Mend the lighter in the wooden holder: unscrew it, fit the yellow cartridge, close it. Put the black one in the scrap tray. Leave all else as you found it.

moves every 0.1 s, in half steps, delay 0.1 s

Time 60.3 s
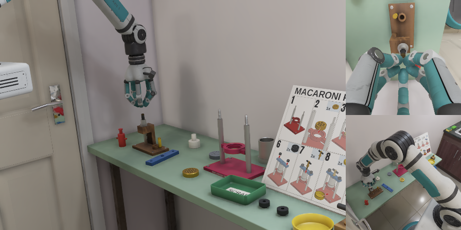C515 R462594656500600500406500534007t500487642i510496641m506509641r493509641l489496641e414461599

R498544498t500494505i509498506m505507506r495507506l492498506
R500534498t500497505i505499506m503504506r497505506l494499506
R500522498r498503505l496499505
R500510496t500504501i498501502m499498502r501499502l501500502
Rt500506500i495502500m497496500r503496500l504501501
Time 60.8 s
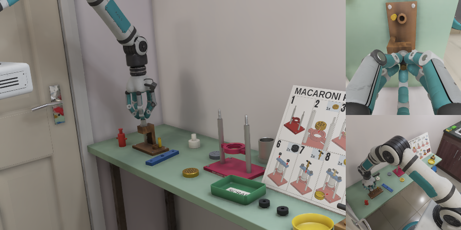C515 R462604657500600500406500534015t500485647i514495647m509512647r491513647l485495647e417468602

Rt500506500i494502500m497495500r503495500l505502500
R500498498t500506499i494502499m496495499r504495499l505502499
Rt500501499i493502500m499499499r501499499l506502499
Rt500505497i494502497m496495497r503495497l505502497
Rt500509495i489503493m493490493r507490493l511503493
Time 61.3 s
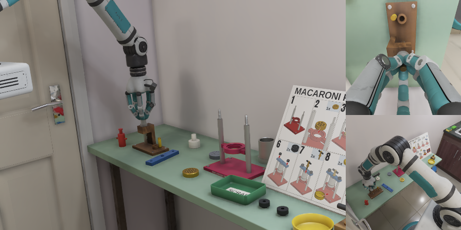C515 R462604657500600500406500534009t500488648i510497649m507510648r492511648l488496648e417468601

Rt500513493i484505488m489485489r510486490l516505489
R500496498t500513493i483505488r511486489l517505489
R500484498l515505490
R500472496
R500460492r510486490
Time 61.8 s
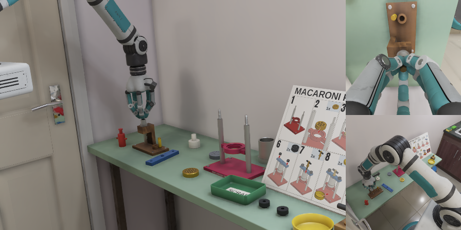C515 R462602657500600500406500534006t500490647i509497647m506509647r493510647l489497647e417467601

R505456484
R520462459
R535474431
R544488410
R546494402
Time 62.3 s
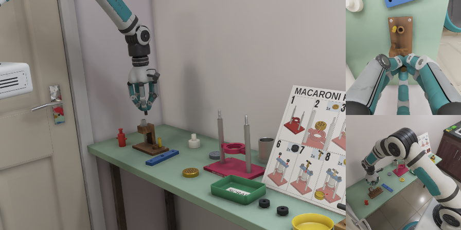C515 R467594646500600500406500534006t500490647i510498647m506509647r493510647l489497646e417459595

R548498402
R548498402
R546498402
R546498402
R546500402
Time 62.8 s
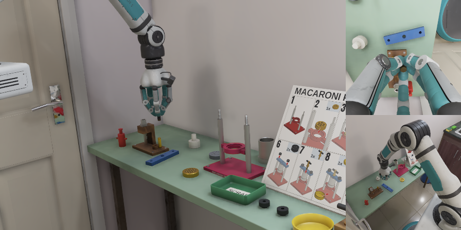C515 R480593620499600500406499534006t500490647i509497647m506509647r493510647l489497646e424454582

R548498404i484504489r510487490l514506491
R548500404
R548500404
R550500406
R552502408
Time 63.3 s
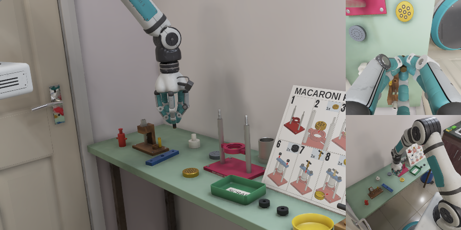C515 R493594595499600500406499534006t500490647i510498647m506509647r493510647l489497646e431454569

R554504408
R558504408
R560506411
R560508413
R562508415t500512493i484504490m488487489l514505491
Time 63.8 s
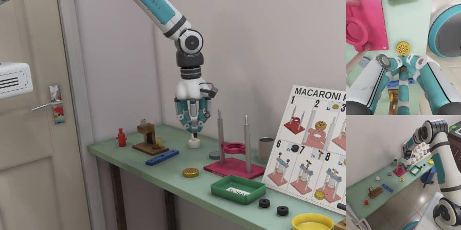C515 R509595571499600500406499534006t500490647i510497647m507509647r493510647l489497646e439459557

R562508417
R562510417
R562512419
R557520422
R551530432
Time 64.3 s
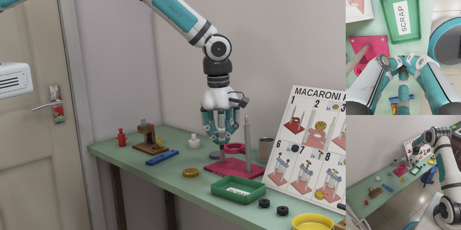C515 R526599548499600500406499534006t500490647i510498647m506509647r493510647l489497646e447470545

R534536451
R519536473
R504522490
hold
hold
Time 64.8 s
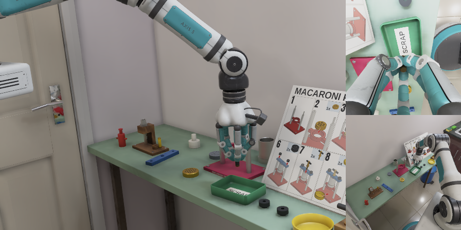C515 R533607539499600500406499534006t500490647i510498647m506509647r493510647l489497646e452483540

R498496500
R498500500
R498516500
R498534502
R498546502500500498500
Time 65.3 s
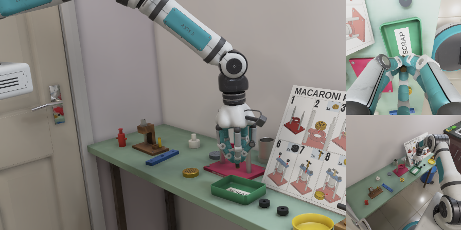C515 R533610539499600500406499534006t500490647i510498647m506509647r493510647l489497646e452484540

R496550502
R496550500
R498548500
R498540500
R496528500
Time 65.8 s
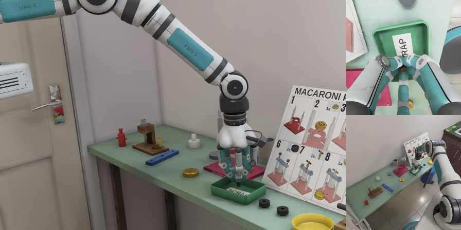C515 R533623539500600500406500534006t500490647i510498647m506509647r493510647l489497646e454494540

R496516500
R498510500t500510494i488503493m491490492r507489493l510504494
Rt500503498i496501498m497497498r502496498l504501498
Rt500499500i501500500m500501500r500501500l499500500
R496500500
Rt500499500m500501500r500501500
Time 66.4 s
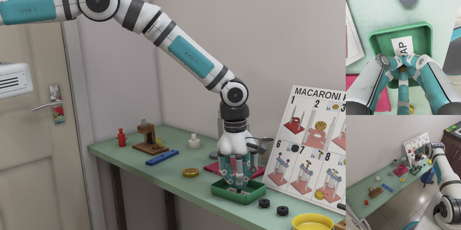C515 R533627539500600500406500534008t500489647i511497647m507509647r493511647l488497647e455499540

Ri501500500m500501500r499501500l499500500
Rt500497499i503499499m502502499r498502499l497499499
Rt500493499i507497499m504506499r496505499l493498499
Rt500492499i508497499m505507499r495506499l491497499
Rt500494500m504505500r497504500l494498500
Ri503499501l498499501
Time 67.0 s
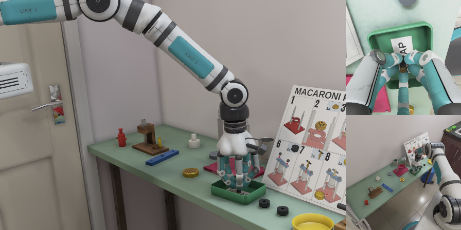C515 R533627539500600500406500534020t500482646i516495646m510514646r489515646l482495646e455499540

R496496502
hold
hold
R498496500
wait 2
R496482500
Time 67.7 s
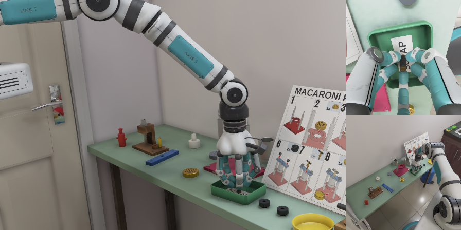C515 R533627540500600500406500534025t500480646i519494647m512517646r488517646l480494647e455498540

R496466500
R496450500
R494440504500502500500
R485426517500504502500
R471420533500506502500
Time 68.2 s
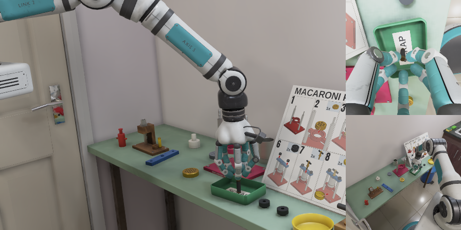C515 R533618540500600500406500534025t500480646i519494647m512517646r488517646l480494647e453490540

R452438554500508502500
R435464569500510502500
R428484579502510502500
R428492581502510502500
R430498583502510504500
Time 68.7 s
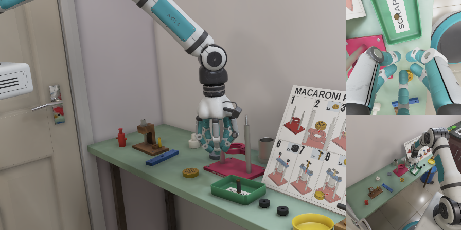C515 R520605555499600500409499541025t500480646i519494647m512517646r488517646l480494647e447471548

R430498583500512504500
R434498585500512504500
R436498587502512504500
R442498590502512502500
R446500592502512504500
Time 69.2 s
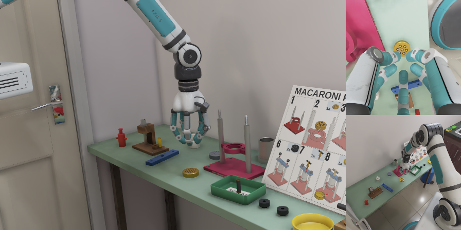C515 R501605580496600501415496552025t500480646i519494647m512517646r488517646l480494647e440463563

R452498596500512504500
R456498596500514504500
R460498598502514502500
R464498600502512502500
R468498601502512504500
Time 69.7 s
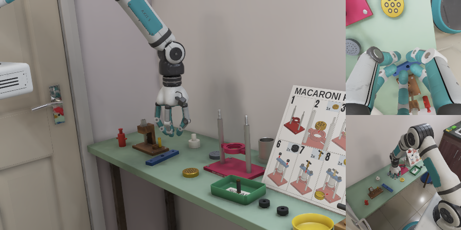C515 R490605604494600501421494561025t500480646i519494647m512517646r488517646l480494647e435463574

R468498601502510504500
R468500601500510502500
R468500599500510502500
R468504593502510502500
R472510583502508502500
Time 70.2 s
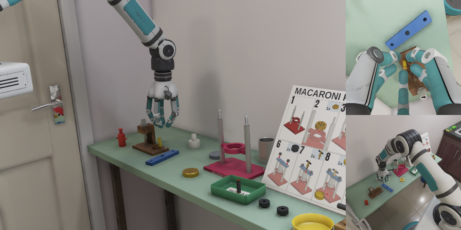C515 R481605632492600502428493569025t500480646i519494647m512517646r488517646l480494647e430468588

R479520559502508502500
R486524535500506502500
R493516514
R498506502502502500500
hold
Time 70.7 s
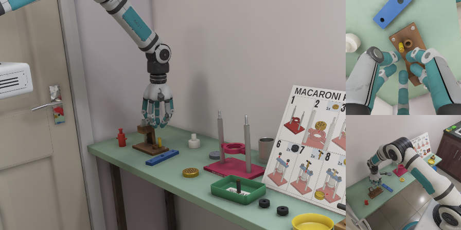C515 R476610646490599502432492573025t500480646i519494647m512517646r488517646l480494647e428476596

hold
hold
hold
R500498496
R502498496
hold
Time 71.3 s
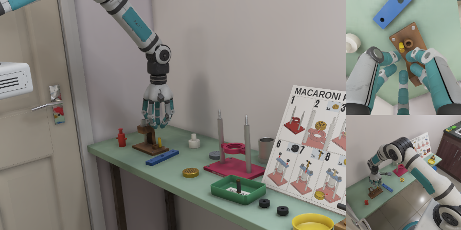C515 R476610646490599503432491573025t500480646i519494647m512517646r488517646l480494647e428476595

hold
hold
R498514498
R496532498
R496542498
R496542498
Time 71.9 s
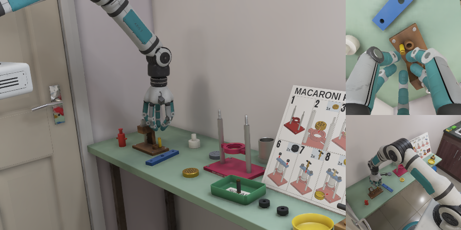C515 R476613646490599503432491573025t500480646i519494647m512517646r488517646l480494647e429478596

R496540498
R498536498t500502500i497500499m499499500r501499500l502500500
R500528498t500505500i494501499m497496500r502496500l505501500
R500518498i495501500
R500508498t500505500i496502500m497496500r503496500l505502500
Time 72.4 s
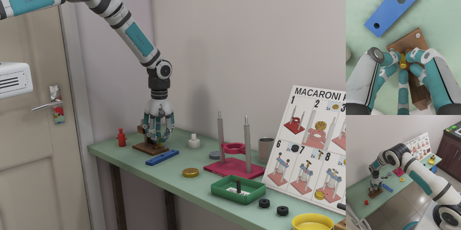C515 R476624646490599503432491573021t500482647i516494646m511515647r489515646l483494647e431487598

R498502498500498500500t500505500i496502500m497496500r503496500l505502500
Rt500505500i495502500m497496500r503496500l505502500
R500498498500500500500t500505500i495501500m497496500r503496500l506502500
Rt500505500i495501500m497495500r503496500l506502500
Rt500501499i498500499m499498499r501499499l503501499
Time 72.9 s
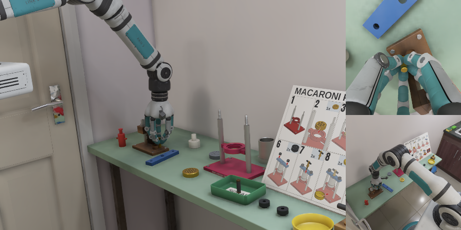C515 R476625646490599503432491573009t500489647i512496648m508511648r492511647l488497648e431487598

Rt500505497i492502495m495493495r504494496l508502495
Rt500509494i486504491m492489491r508489492l514504491
Rt500511493i484506489m490486489r509487490l516505489
Rm491487490l516505489
R498492498m491488491
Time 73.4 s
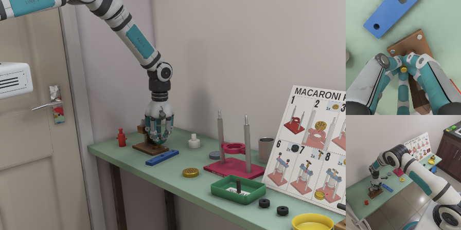C515 R476625646490599503432491573006t500490646i510497647m507509647r493509646l489497647e431487598

R498480498
R500466498i486505491
R502452498
R502440496
R502428496
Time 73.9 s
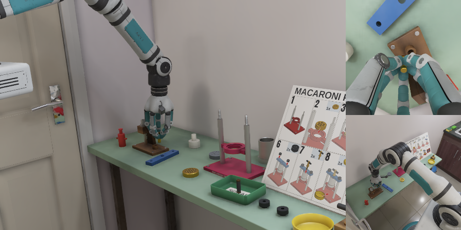C515 R476619646490599503432491573006t500490646i510497646m507509646r493509646l489497647e430482597

R502420498
R500418500
R488428507498500498500
R467444523
R450466534498500498500
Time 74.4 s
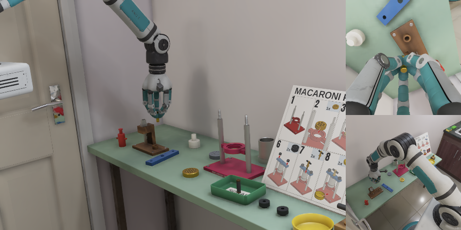C515 R476599647491600503432492573006t500490646i510497646m507509646r493509646l489497647e425468594

R442486541
R446502538500500496500
R461516526
R477516511
R492508502
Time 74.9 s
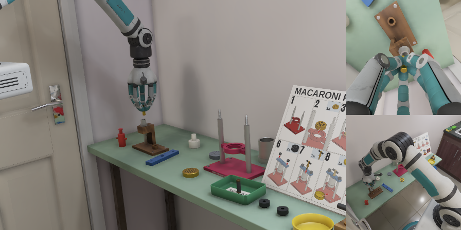C515 R463597656494600502432495573006t500490646i510497646m507509646r493509646l490497647e417464598

hold
hold
R500498498500500500500
R500502498496500498500
R502506496494500498500
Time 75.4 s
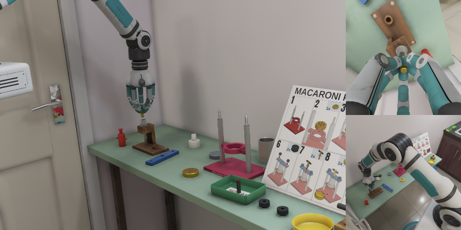C515 R462598657494600502432495573006t500490646i510497646m507509646r493509646l489497647e417465599

R502508496
R500510496i486506491r507487491
R500510496
R500508498
R500506498
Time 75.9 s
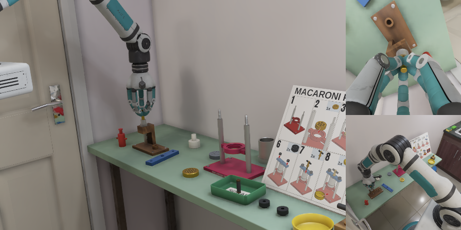C515 R462601656495600499432497573006t500490646i510497646m507509646r493509646l489497647e418467601

R500508498
R500508496
R500508496
R500508496
R498508498
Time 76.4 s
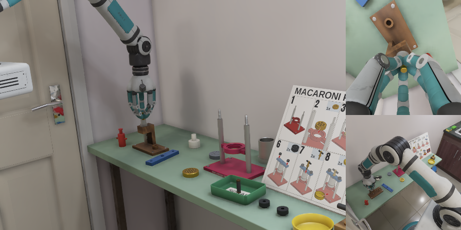C515 R462604656495600499432497573006t500490646i510497646m506509646r493509646l489497647e418469601

R498508498
R500508498
R500510496
R498498496
hold
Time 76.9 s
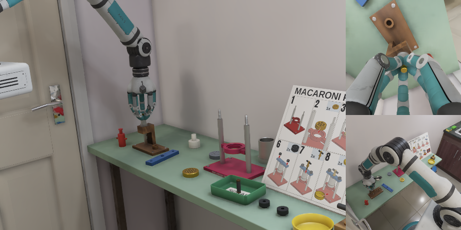C515 R462605657495600500432497573006t500490646i510497646m507509646r493509646l490497646e418470602

hold
hold
R500498498
hold
Rt500505498i493503496m495493496r504494497l508502496
Rt500501500i499500500m500499500r500499500l500501500
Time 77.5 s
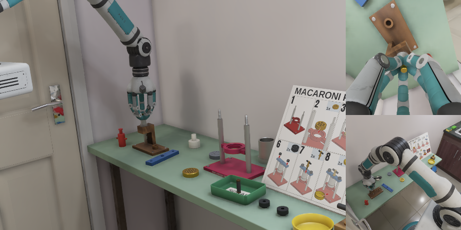C515 R462604657495600499432497573006t500490646i510497646m507509646r493509646l490497646e418470601

Rt500499500i501500500m500501500r499500500l499500500
Rm500501499
Rt500499499i501500499m500501499r500500499l500500499
Rt500499499m501501499r499501499l499500499
Rt500495499i505498499m503504499r497504499l496499499
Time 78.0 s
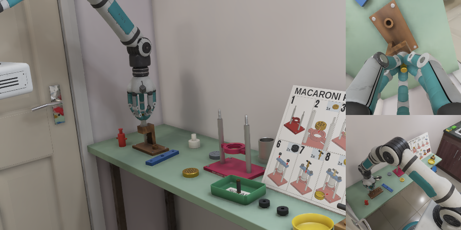C515 R462604657495600499432497573011t500487646i512496647m508511646r492511646l487496647e418470601

Rt500492500i509497500m504506500r495507500l493498500
R498492496i507497500m504505500r497505500
R498480496t500496501r498503501
R496468500500496500500t500497501i502499501m502502501r499502501l497498501
R492458502500490500500t500495500i505499500m503504500r497504500l495498500
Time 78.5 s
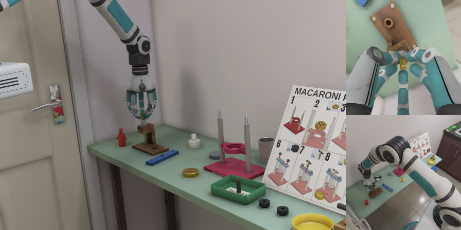C515 R462602656495600499432497573025t500480646i519493646m512517646r488516646l481494647e418468601

R482462507500478498500t500492500i508498500m505507500r495507500l492497500
R465476514502462498500t500490500i510497500m506509500r494509500l490497500
R455490522502448500500t500489500i511496500m507510500r493510500l488496500
R453496522502436500500t500489500i511496500m507509500r494509500l489496500
R453498522502430498500
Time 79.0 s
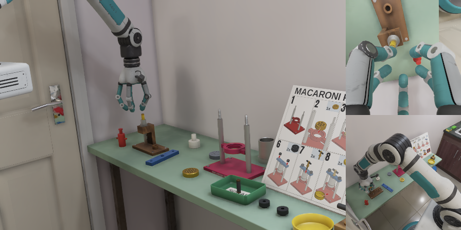C515 R454596661496600499412497547049t500467647i530490646m519526646r481526646l469490647e413463601

R455498520504426498500t500496500
R455500520504424498500
R455508520502424498500l499500500
R461520518502428498500
R471534513502432498500
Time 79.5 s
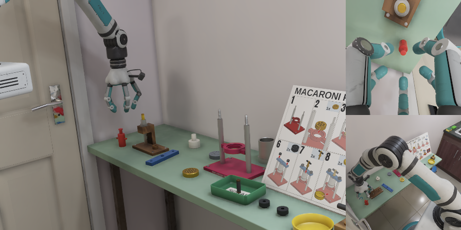C515 R442597667499600499402499479060t500461647i537488646m523531646r478531646l464488647e406462605

R480540507502440498500
R490540504502448498500
R496532498500464500500
R498514498500484500500
hold
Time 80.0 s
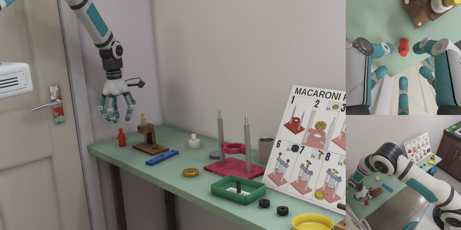C515 R438607669500600499421500438061t500461647i537488646m523531646r478531646l463488647e405468609

R500496498
hold
R500510496
R500530496
R498546496
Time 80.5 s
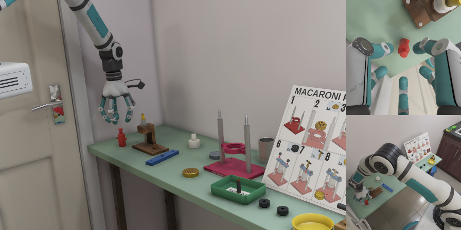C515 R438609669500600500421500438061t500461647i537488646m523531646r478531646l463488647e405468610

R498552496
R498554496
R500554496
R500554496
R500550498
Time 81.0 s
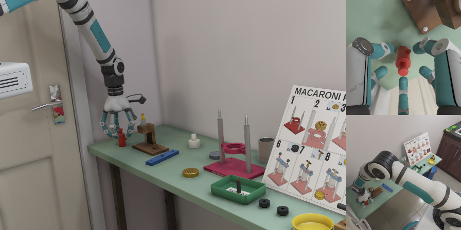C515 R438624669500600499421500438061t500461647i537488646m523531646r478531646l463488647e407479614

R500542498t500503500i497501500m499498500r501498500l503501500
R500528498t500505500i496501500m498497500r502497500l505502500
R500518496t500505500
R500508498t500505500i496501500m498497500r502497500l505502500
Rt500505500i496502500m498497500r502497500l505501500
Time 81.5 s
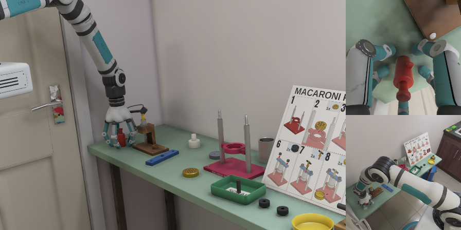C515 R438632669500600500421500438053t500466647i533489646m521529646r479528646l467490646e408487616

R500502496t500505500i496502500m498497500r502497500l505501500
R500502494500498500500t500505500i496502500m498497500r502497500l505501500
Rt500505500i496501500m498497500r502497500l505501500
Rt500505500i496501500m498497500r502497500l504501500
Rt500505500i496501500m498497500r502497500l504501500
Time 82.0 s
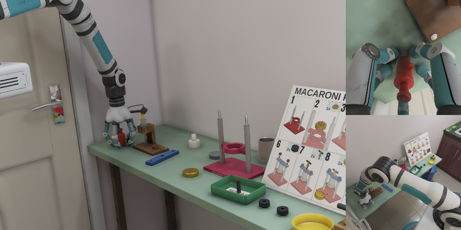C515 R438632669500600500422501437042t500474647i528491646m518525646r482524646l474492646e408487616

Rt500505500i496501500m498497500r502497500l504501500
Rt500505500i496501500m498497500r502497500l504501500
Rt500505500i496501500m498497500r502497500l504501500
Rt500505500i496501500m498497500r502497500l504501500
Rt500505500i496501500m498497500r502497500l504501500
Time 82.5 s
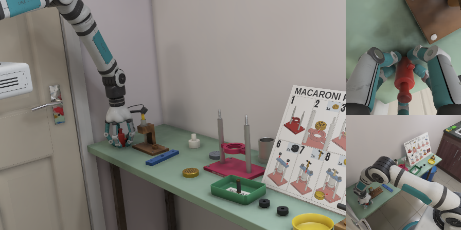C515 R438632669501600500422501437029t500482646i522493646m515520646r485520646l480493646e408487616

Rt500505500i496501500m498497500r502497500l504501500
Rt500501500i496501500m497497500r503497500l504501500
R498494496t500499500i496502500m500501500r500501500l504502500
R498478496i495502500l500501500
R500454496500502500500t500505498i496502498m497496498r503496498l504502498
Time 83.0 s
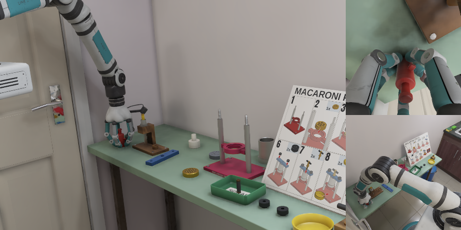C515 R438632669500600500422500437027t500483647i518494647m514520647r486519647l483494647e408487616

R500432496t500511495i489504493m492488494r508488494l512504493
R500420496500506500500t500515492i483506488m488483489r513483489l519506488
R500414498500510500500i482506488m488483489r513483489l519506488
R502412496500514502500
R506412494500516502500i484506490
